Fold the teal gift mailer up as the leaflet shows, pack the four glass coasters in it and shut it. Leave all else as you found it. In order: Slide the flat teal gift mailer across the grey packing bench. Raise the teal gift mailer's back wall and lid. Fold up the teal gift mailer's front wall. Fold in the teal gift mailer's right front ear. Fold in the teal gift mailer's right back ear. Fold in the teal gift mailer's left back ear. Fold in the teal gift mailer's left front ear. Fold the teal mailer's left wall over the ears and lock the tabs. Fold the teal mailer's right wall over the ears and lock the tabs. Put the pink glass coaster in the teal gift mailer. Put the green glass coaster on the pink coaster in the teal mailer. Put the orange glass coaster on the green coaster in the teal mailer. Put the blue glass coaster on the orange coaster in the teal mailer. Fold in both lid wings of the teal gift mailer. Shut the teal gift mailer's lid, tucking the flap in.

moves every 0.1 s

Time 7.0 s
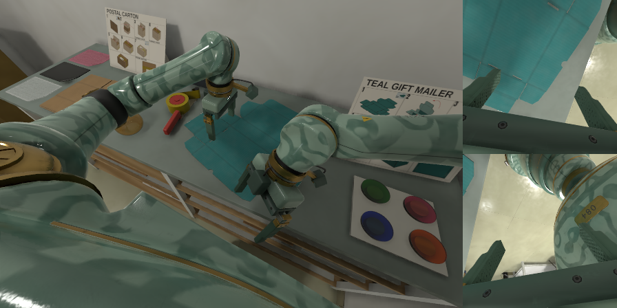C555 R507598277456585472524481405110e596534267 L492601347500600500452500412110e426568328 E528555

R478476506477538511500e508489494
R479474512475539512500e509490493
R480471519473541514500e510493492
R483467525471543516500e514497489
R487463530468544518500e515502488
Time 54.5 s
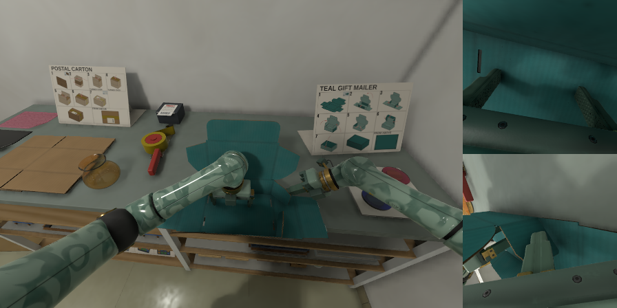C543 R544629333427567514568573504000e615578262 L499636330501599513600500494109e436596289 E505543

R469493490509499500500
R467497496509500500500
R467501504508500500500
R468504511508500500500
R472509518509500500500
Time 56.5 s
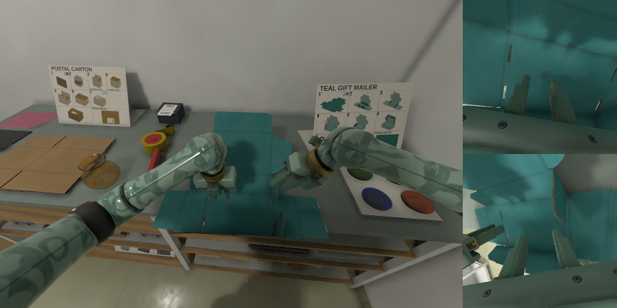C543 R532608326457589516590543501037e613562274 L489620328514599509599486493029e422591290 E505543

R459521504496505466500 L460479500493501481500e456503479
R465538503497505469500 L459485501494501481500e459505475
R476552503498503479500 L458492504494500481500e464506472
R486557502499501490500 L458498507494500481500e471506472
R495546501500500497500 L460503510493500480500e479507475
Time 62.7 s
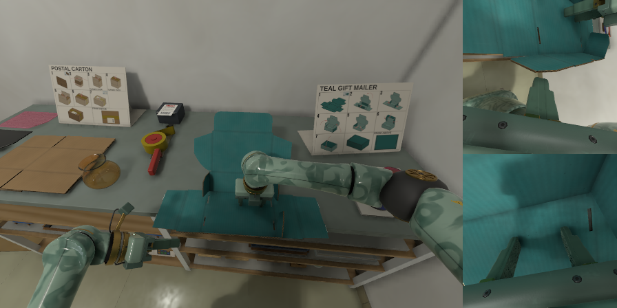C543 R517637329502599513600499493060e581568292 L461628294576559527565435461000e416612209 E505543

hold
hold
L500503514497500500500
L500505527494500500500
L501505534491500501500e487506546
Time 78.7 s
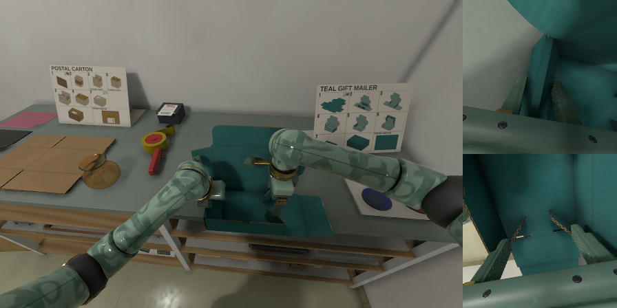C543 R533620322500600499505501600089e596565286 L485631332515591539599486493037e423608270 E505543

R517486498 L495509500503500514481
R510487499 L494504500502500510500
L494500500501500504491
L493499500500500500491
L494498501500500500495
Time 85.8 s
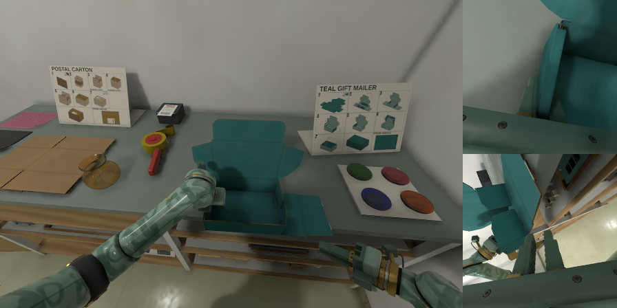C543 R564637293431543558533590473000e629572209 L481636332503591541600500493009e424609269 E505543

R500508503 L499507500
R501519508e489522499 L499505500
R502526512e484530499
R502527512500501500500e484529502
R502519517e489521510
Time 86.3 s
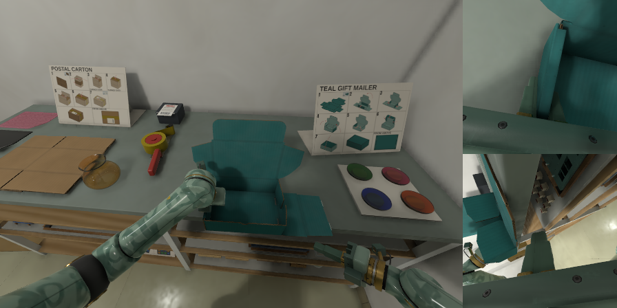C543 R564647297431543558533590472000e624582209 L481635332503591541600500493009e424609269 E505543

R502509525e495512519
R503490523e504497518
R504472511499500499500
R504461501499499499500
R502459499500498500500
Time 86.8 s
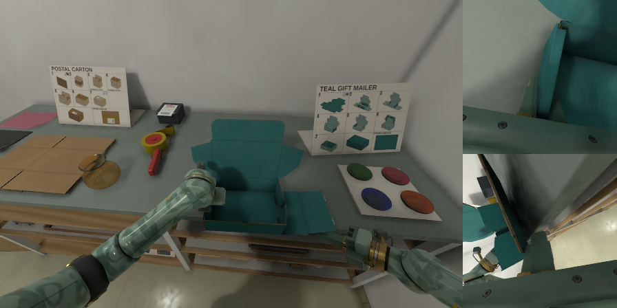C543 R566637304431544557534590472000e627578215 L481636332503591541600499494009e424609269 E505543

R497459500499497499500
R491460501498497497500
R487463506497493496500
R486469513496488495510e504487524
R486476518496484493508
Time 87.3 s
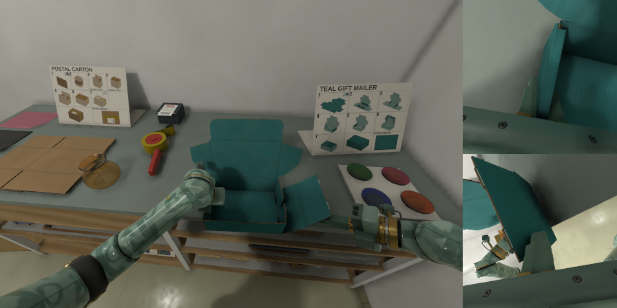C543 R561618308427552545544586473000e634562223 L481636332504591541600499494009e423609269 E505543

R486482520495484491519
R485485520495484491500
R484489521496484490540
R484494521497484491540
R485498522498484491540
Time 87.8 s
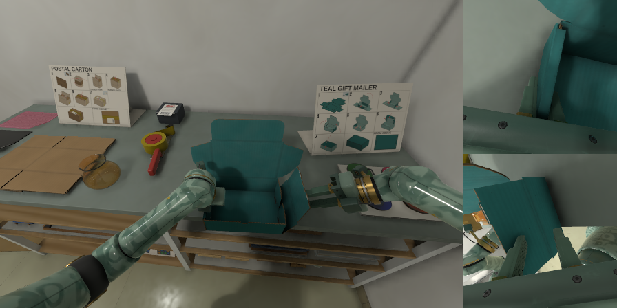C543 R553613318428566520564575483055e629570242 L480636332503591541600500494009e424609269 E505543

R487504522498484491540
R489509524499485491520
R486507519499489493500
R479502510500494496500
R474501503500499499500
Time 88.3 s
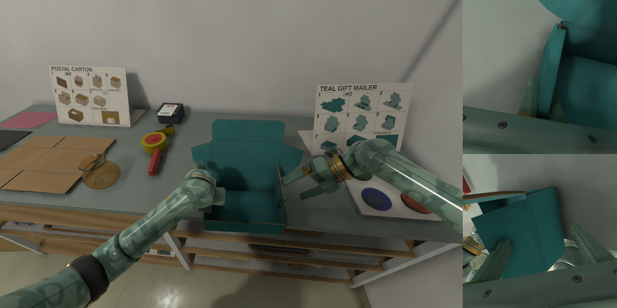C543 R547615327433574505574567495089e618574260 L481636332503591541600500494009e424609269 E505543

R472504501500500502500
R473509502501501501500
R475513502503503498495
R479514501505505493500
R486513500506505489495
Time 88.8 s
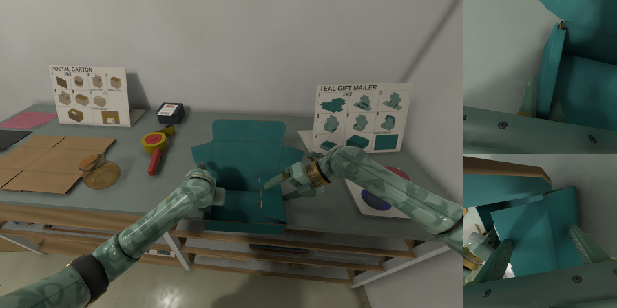C543 R533620328438577511577563495078e613578264 L481636332503591541600500493009e424609269 E505543

R492511500506505487500
R495511500506505487494
R497512500506505486500
R497513500507505487492
R498514500507504487500
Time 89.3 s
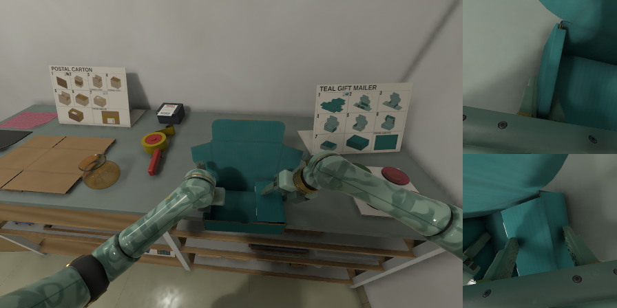C543 R533625328461588526591542494065e611578267 L480636332502591541600500494009e424609269 E505543

R498514499507503487489
R500515499507503487500
R501516499507503488490
R503516499507502487500
R502516499506501487490
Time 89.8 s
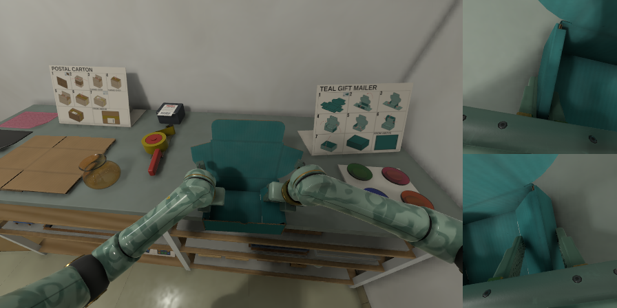C543 R535630328486591540598518493039e606580270 L480636332502591541600501494009e424609269 E505543

R504514500504501486500 L502504500
R503513499501501486490
R504508499500501488481
R503505499500500495490
R505505499499499499490
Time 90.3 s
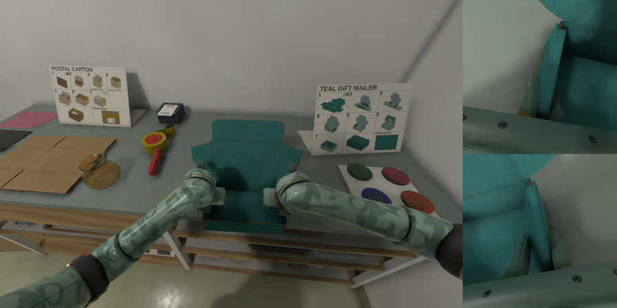C543 R537633328501590543600502493026e601582273 L480636332502591541600500494009e424609269 E505543

R507504499499499499490
R507504499499500498490
R507503499499500497490
R506503499499500497490
R506503499499500497490
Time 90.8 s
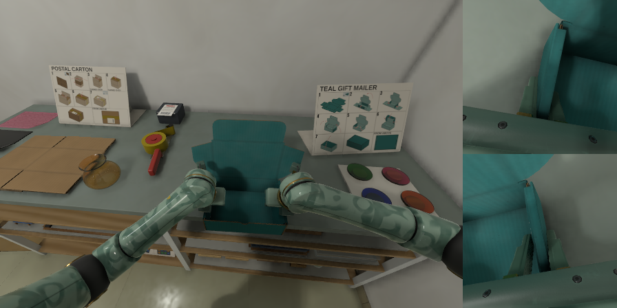C543 R538632327501590543600503493020e603582272 L481636332503591541600500494009e424609269 E505543

R505503500499500497490
R505503500499499497490
R504504500499499497491
R503504500499500498492
R503504500499500498492
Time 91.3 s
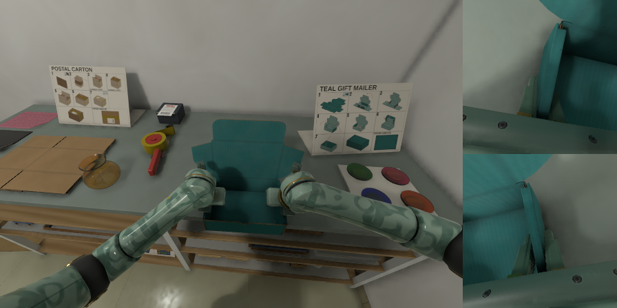C543 R539632327501590543600502493013e603581272 L481636332503591541600500494009e424609269 E505543

R503504500499500498493
R502503500499500498495
R502503500499500499495
R503503500499499499495
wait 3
R503506500499500500508
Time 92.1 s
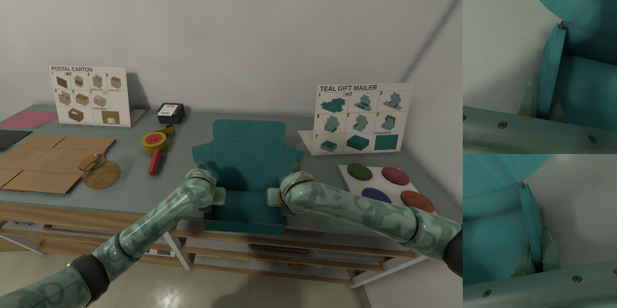C543 R539632327503590543600500493010e603581272 L481636332503591541600500494009e424609269 E505543

R503510500
R502514500
R502516499499500500508
R502516499
R502515500
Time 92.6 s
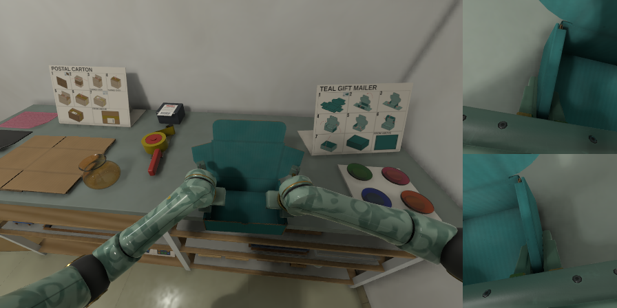C543 R539636327503590543600500493010e602583271 L481636332503591541600500494009e424609269 E505543

R502511500
hold
hold
R504503502500500500490 L502500503
R508497504 L506497506
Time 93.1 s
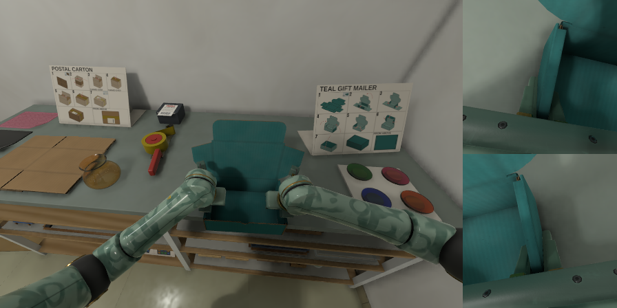C543 R540636327503591542600500493010e602583272 L481636332503591540600500494009e425609270 E505543

R520495512 L519496513502501500500
R532495517 L530495519
R541497523500501501500 L540498525501501500500
R545499526 L544500529501502500500e536483527
R541502524 L539503526e532482524
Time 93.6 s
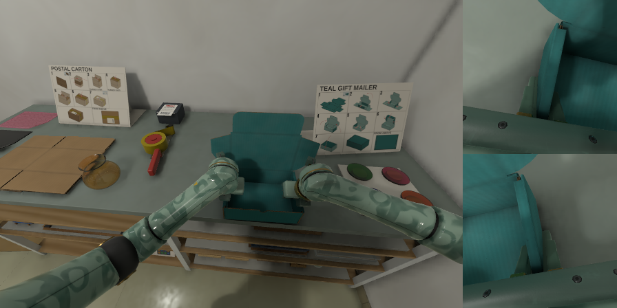C543 R554635335504591542600500492009e610578268 L495634341503591541600500493009e439604279 E505543

R533503518501501501511 L531504521501501500511e525485518
R519501510 L517503512e514491509
L506502504
R501501501
R500501500500500500520 L500502500501501500520
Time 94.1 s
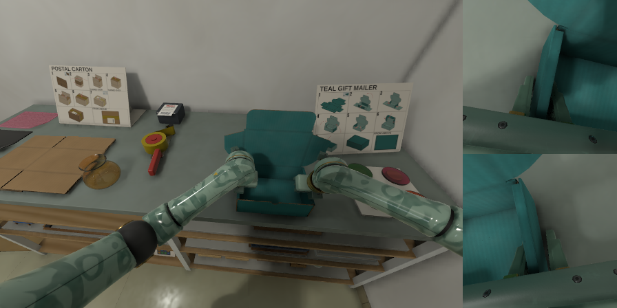C543 R565636342503590543600500491020e613576266 L506635348504591541600500492020e447600284 E505543

hold
R500497499 L499498499500500500500
R500479493 L499480493
R500458486 L498459487
R499446480 L497446481
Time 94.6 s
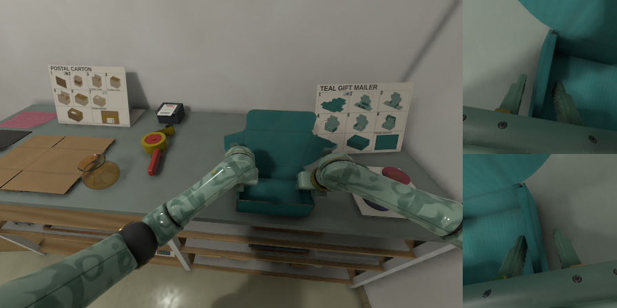C544 R565627339503590543600500491040e615573265 L506627345504591542600500491040e448600282 E505543

R500447479499499499500 L495447479500501501500e518502493
R505458485497491496500 L490455481498510503500e516502494
R510470492495483493507 L485466485496519505500e514502494
R511481497494480491500 L483477489496523506500e497498504
R510487499494480491500 L483486491496522507500e470487522
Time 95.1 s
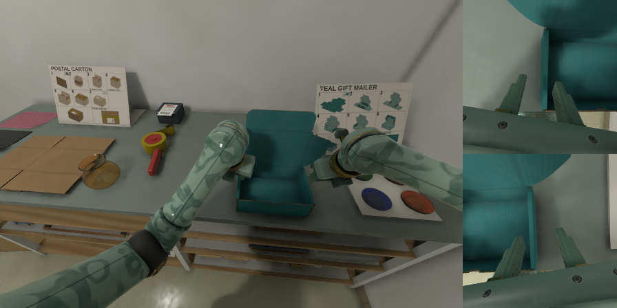C543 R568608333503592539599492511047e621562264 L500606337509592537595503469040e452601280 E505543

R510491501494480491510 L480490491495523507503e452478532
R514491503494477490500 L473491488493526507500e443471532
R518491505493474489510 L467491485492530508500e439467527
R521491506492473488500 L461492483492532508500e438465519
R523492507492472488510 L456493482492532508500e440467510
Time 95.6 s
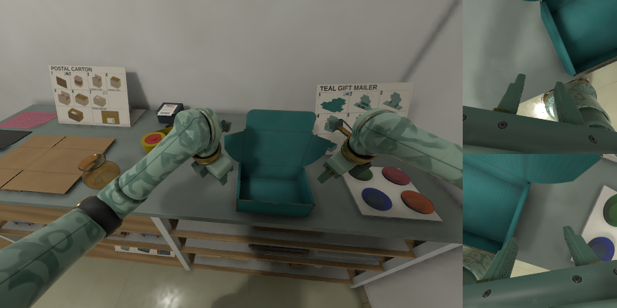C543 R576603335506596528583480553067e621558265 L486601330511597523568510428043e424587294 E505543

R526493509493472488500 L450494481492532508500e441468501
R529493511493473488510 L446496480492532508500e442469493
R532494513493472488500 L441498478492533508500e440468485
R534495514493472488511 L437500477492532508500e441470478
R537496516493472488500 L434502477492531507500e445474470
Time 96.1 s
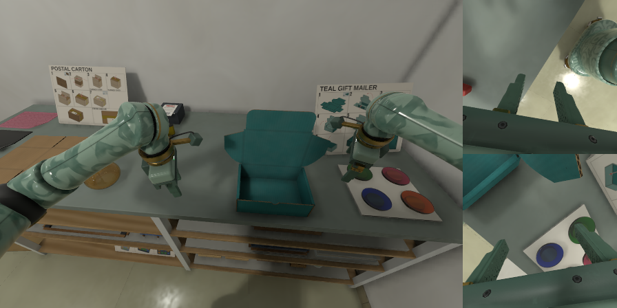C543 R590601340512597520546477586098e620556267 L462600321507599508522506403043e394572289 E505543

R539497517493472488508 L438502479493528507500
R542498519493473488500 L462501486496517504500
R545499520494473487500 L486500494498506502500
R549500523494472487500
R551501525494472487500 L499500500
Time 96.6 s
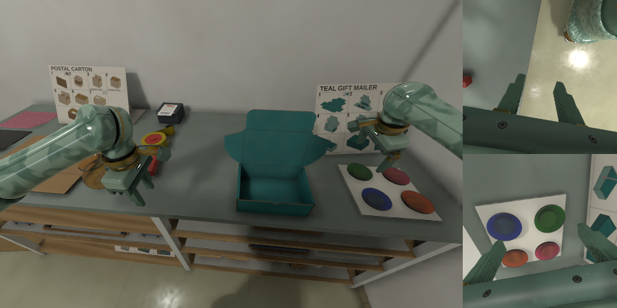C543 R614599350525596515488487598106e617556272 L442600315500600500490500400043e382567280 E505543

R553501526494472487500
R549501524495475488500 L499500499
R531500515497484492500
hold
hold
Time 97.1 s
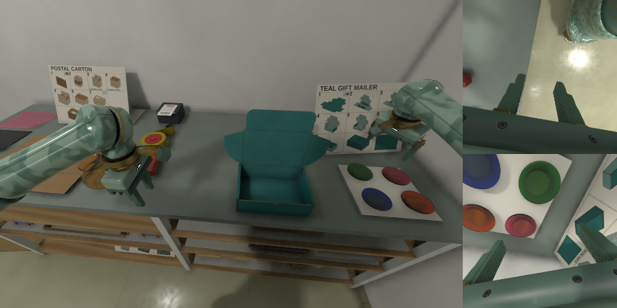C543 R633600359533593516455500589106e611554278 L441600314500600500491500400043e382567280 E505543

R500499500
hold
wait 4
R500499500
hold
hold
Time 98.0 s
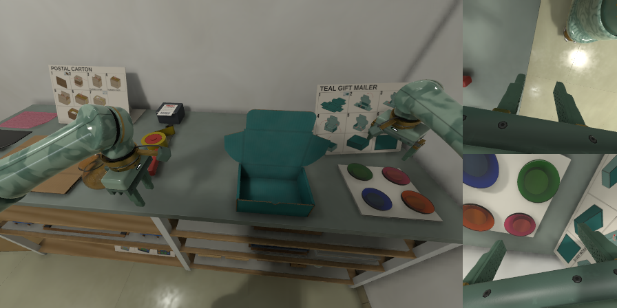C543 R633600359533593517455500589106e611555278 L442600314500600500491500400043e382567280 E505543

hold
B499496500
B499486500
B499473500
B499462501
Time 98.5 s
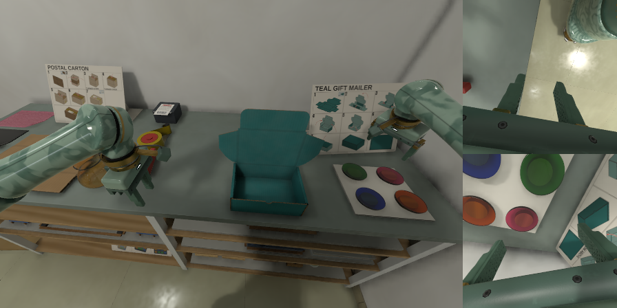C543 R634599359534593517455500589106e612555278 L442600315500600500491500400043e383567280 E505543

B499456501
B499456500
B499461500
B500471500
B500485500
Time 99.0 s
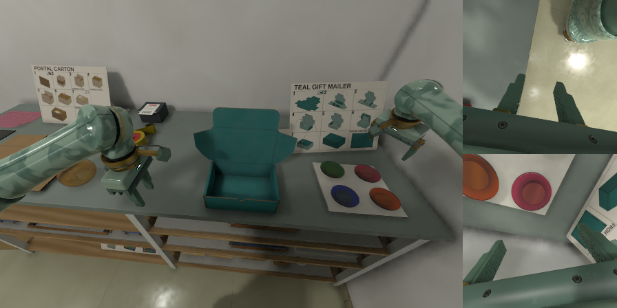C543 R633600360533593517455500589106e609555278 L441600314500600500491500400043e380567280 E505543

hold
hold
hold
hold
hold
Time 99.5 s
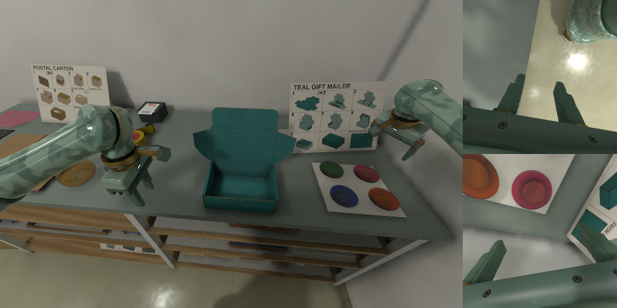C543 R633600359533593517455500589106e611555278 L441600314500600500491500400043e381567280 E505543

hold
hold
hold
hold
R499517497501506499500
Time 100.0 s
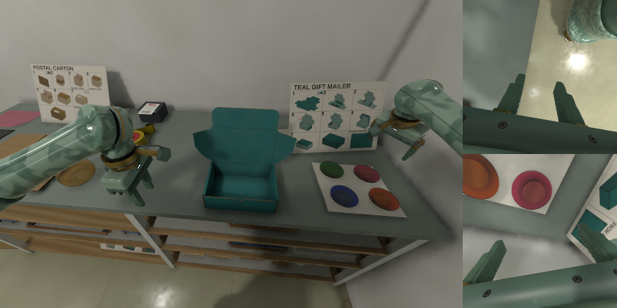C543 R633600359534593517456500590106e611555278 L441600314500600500491500400043e382567280 E505543

R499534494501511497500
R499543494501513497500
R499540496501513497500
R499525498501508498500
R499508499500503499500
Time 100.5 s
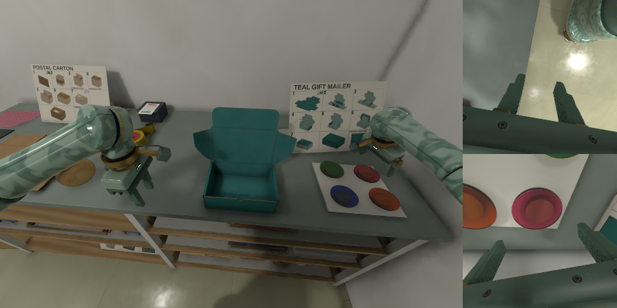C543 R633618357541591511473500596106e607562279 L442600314500600500491500400043e382567280 E505543

hold
hold
R500520501499496503500
R501538502498492506500
R501540501498492506500
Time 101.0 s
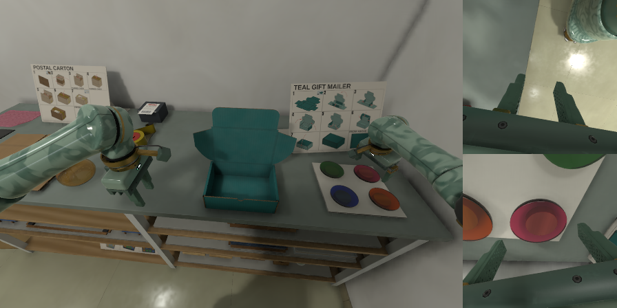C543 R633628358535593511467501594106e605564280 L441600314500600500491500400043e382567280 E505543

R500527500499494504493
R500514499500497502500
R500504500501499501460
R500500500500500500460
R500499500500500500490
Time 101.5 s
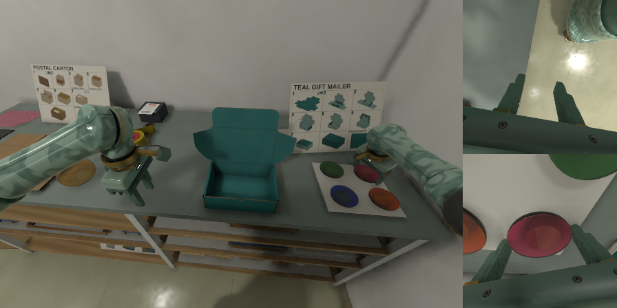C543 R633633358532594512464500593088e602567281 L441600314500600500491500400043e382567280 E505543

R500499499500500500490
R500498499500500500490
R500493499
R497485499500499500500
R485475495500493500500
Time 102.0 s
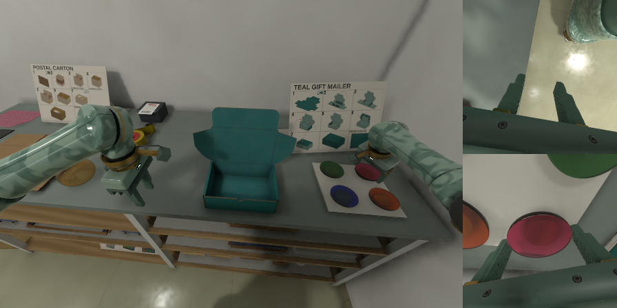C543 R632629357532594513462500593088e604566280 L441600314500600500491500400043e382567280 E505543

R472468489500486500500
R459468484500482500500e530494474
R446474480500481500500
R436481478499480501500
R432486477498480501500
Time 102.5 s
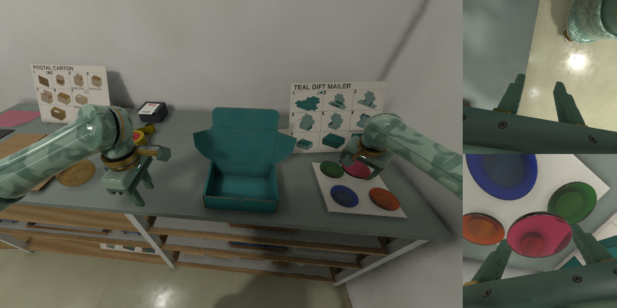C543 R606616349526594523434499575088e617564268 L442600314500600499491499400043e382567280 E505543

R432490478499481500500
R431492479499482500500
R430494481499482501500
R429494483499482501500
R428496484499482500500
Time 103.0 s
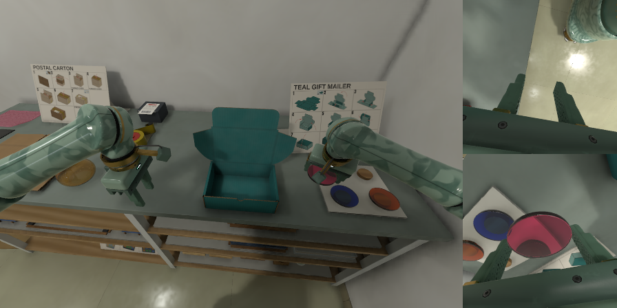C543 R571612340517594530414500551088e614566271 L441600314500600500491500400043e382567280 E505543

R428497487500482500500
R428499490500484500500
R428499493499487501500
R428498495498489501500
R428497497498488501500
